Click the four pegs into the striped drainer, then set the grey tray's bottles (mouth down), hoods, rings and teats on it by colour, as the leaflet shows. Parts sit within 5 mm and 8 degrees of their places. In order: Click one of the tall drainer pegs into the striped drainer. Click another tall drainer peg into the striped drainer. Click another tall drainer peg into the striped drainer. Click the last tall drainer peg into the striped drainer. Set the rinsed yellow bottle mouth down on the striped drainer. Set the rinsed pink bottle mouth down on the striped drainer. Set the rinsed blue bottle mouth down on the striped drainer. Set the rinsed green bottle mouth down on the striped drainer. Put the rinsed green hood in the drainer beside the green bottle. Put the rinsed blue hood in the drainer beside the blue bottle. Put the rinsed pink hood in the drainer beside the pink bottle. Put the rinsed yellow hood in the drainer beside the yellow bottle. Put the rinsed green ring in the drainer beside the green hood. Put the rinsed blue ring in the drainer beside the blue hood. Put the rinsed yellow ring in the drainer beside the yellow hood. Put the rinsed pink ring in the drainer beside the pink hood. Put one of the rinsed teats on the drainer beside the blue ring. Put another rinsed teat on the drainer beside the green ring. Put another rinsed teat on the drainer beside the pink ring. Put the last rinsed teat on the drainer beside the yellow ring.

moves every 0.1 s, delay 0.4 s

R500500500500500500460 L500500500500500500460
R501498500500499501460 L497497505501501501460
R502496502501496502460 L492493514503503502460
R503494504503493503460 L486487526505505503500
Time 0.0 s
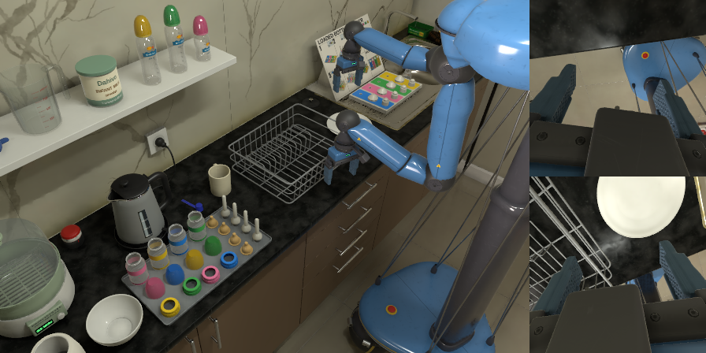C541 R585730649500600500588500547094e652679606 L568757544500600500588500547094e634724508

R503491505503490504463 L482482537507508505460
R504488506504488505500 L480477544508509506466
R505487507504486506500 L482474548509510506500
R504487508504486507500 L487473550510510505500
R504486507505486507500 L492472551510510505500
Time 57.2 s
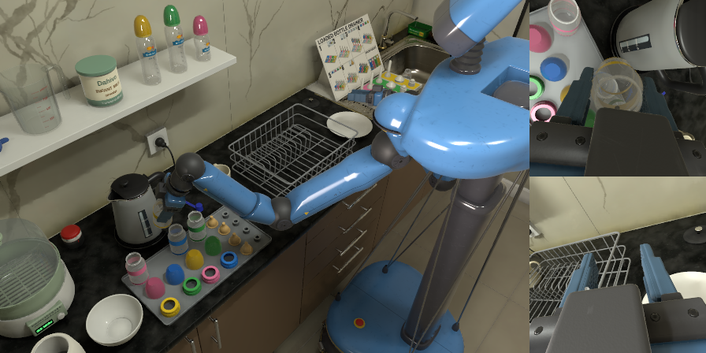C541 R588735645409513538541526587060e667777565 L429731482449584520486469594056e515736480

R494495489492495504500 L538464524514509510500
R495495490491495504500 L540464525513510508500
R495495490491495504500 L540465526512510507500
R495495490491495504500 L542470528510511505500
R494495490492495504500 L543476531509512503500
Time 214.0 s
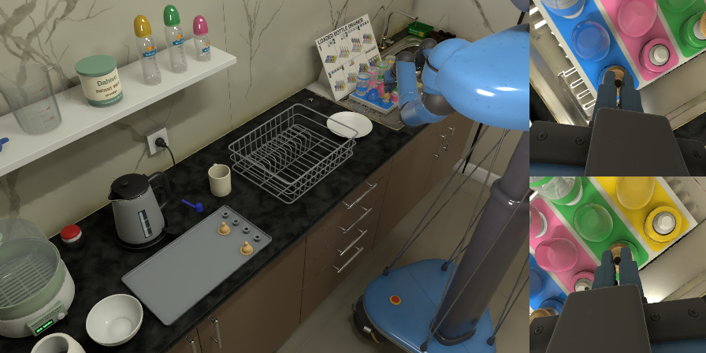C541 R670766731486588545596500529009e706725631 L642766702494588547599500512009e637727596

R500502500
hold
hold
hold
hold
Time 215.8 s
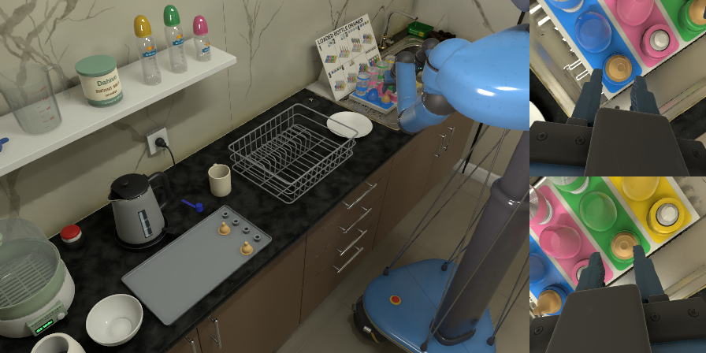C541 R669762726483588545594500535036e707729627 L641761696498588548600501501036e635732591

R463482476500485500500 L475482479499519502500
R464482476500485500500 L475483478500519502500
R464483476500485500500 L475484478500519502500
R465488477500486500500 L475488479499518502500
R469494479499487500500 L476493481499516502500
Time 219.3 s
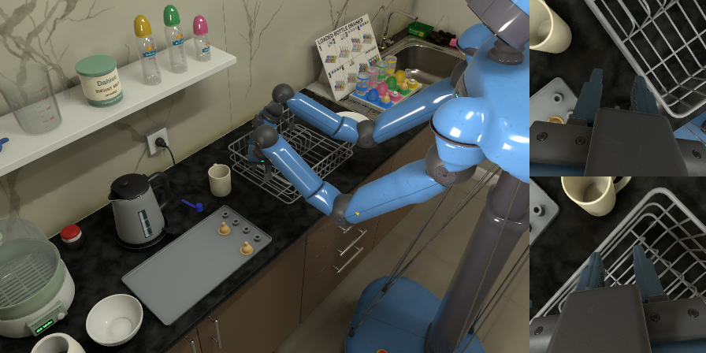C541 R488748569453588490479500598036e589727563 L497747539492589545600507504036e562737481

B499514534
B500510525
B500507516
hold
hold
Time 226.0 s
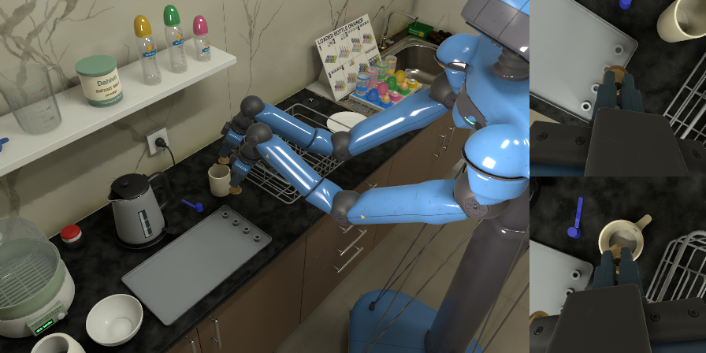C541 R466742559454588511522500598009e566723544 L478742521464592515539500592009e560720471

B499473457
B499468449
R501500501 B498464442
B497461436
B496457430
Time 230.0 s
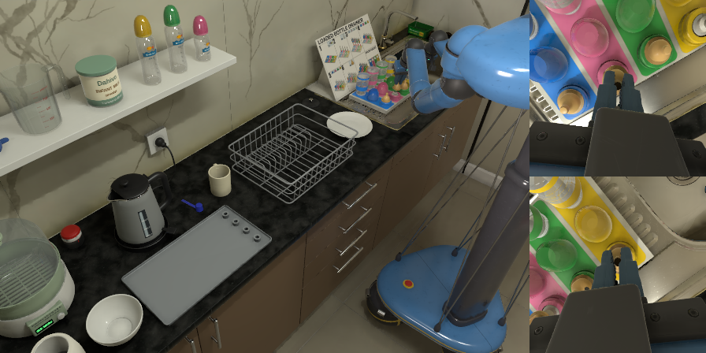C541 R684764746486588545596500529009e723729648 L656764717495592538599500512009e654727617

R500510500 L500511499
R500511500 L499512499
R500509500 L499510500
R500507500 L500507500
R501506499500500500527 L500505499500500500527
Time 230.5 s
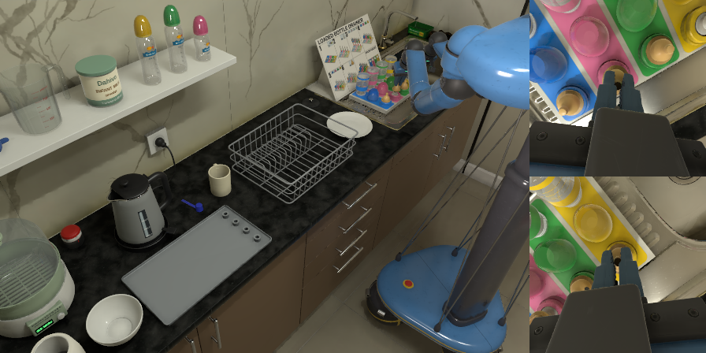C541 R684766746486588545596500529009e723729647 L656765717495592539599500512009e654728616

hold
hold
L501500500
hold
L500499500
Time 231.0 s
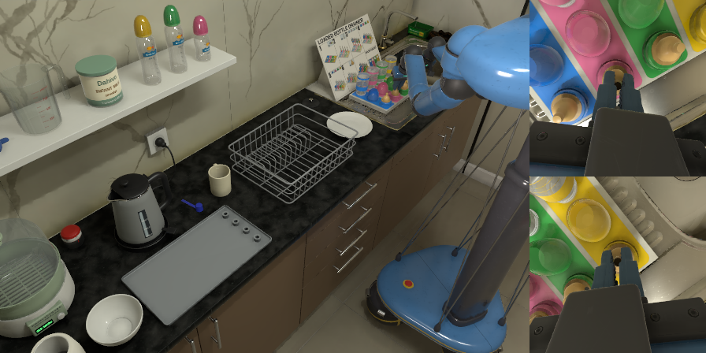C541 R684771746486588545596500529010e724730647 L656771717495592538599500512009e653729615

hold
hold
hold
hold
hold
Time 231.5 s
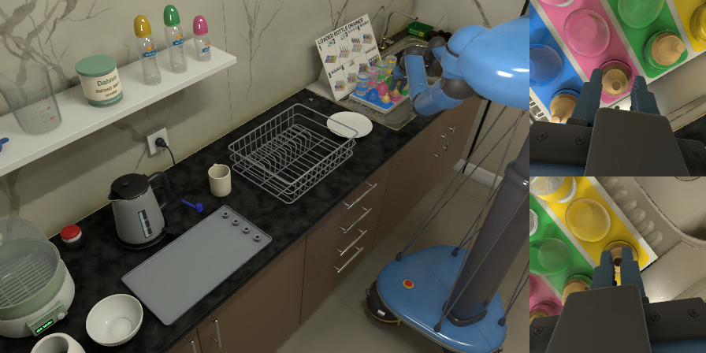C541 R684771746486588545596500529019e724730647 L656771717495592538599500512036e654729615

hold
R501493496 L501492497
R503484492500500500540 L501484493500500500540
R507474488500500500540 L499474487500500500540
R512467486500500500540 L497466482500500500540
R519462488500500500540 L493462478500500500540
R525461490500500500535 L490462475500500500540
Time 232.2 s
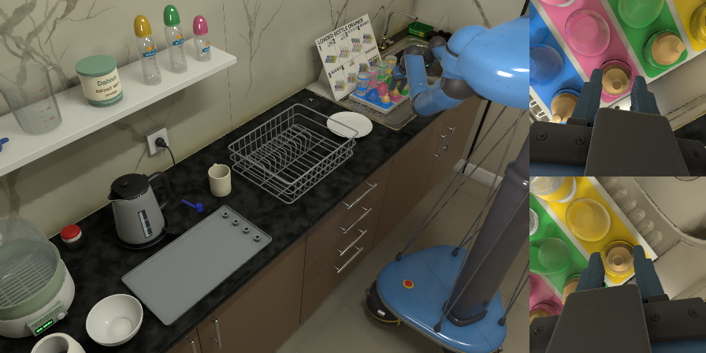C541 R684770746486588545596500529036e724730646 L656770716495592538599500512036e654729615

R527463491 L488465475499500500540
R525470492 L488471477499499500528
R519486494 L491486483
R512502497 L495502489
R506506499 L498506494
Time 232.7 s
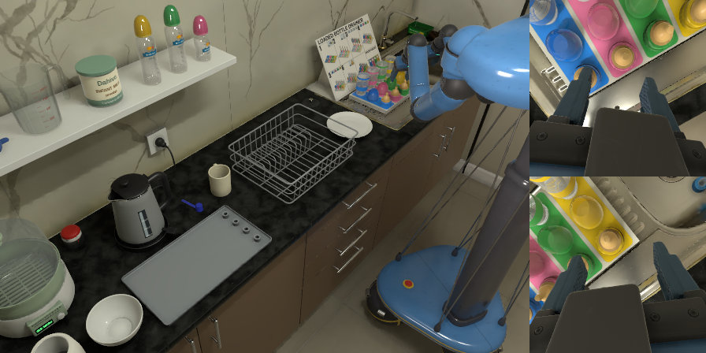C541 R692752739486588546596501529088e727733644 L654752706496592539599500511066e652732612

L499502498
hold
hold
hold
hold
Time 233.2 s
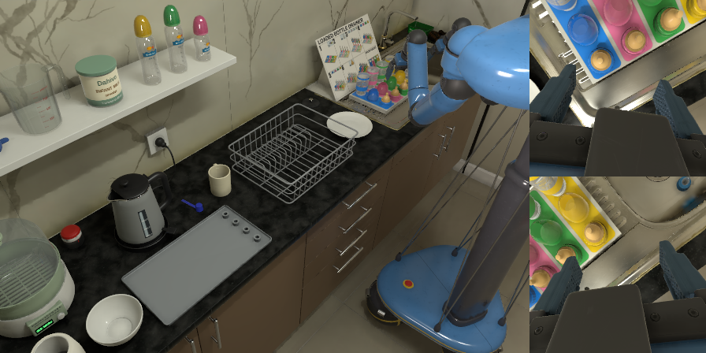C541 R701746737486588546596501529094e731734644 L650746698495592539599500512094e651735609

hold
hold
hold
hold
hold
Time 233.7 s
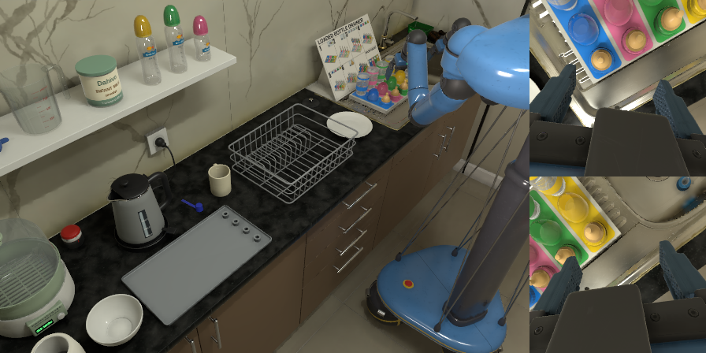C541 R701746737486588546596500529094e731734644 L650746698495592538599500512094e651735609

hold
hold
hold
hold
hold
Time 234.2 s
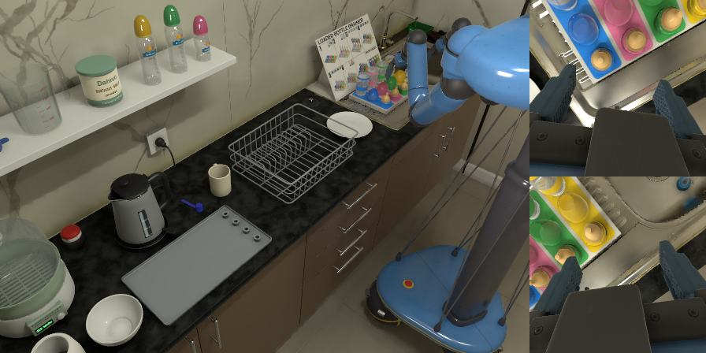C541 R701746737486588546596500529094e731734644 L650746698495592538599500512094e651735609

done
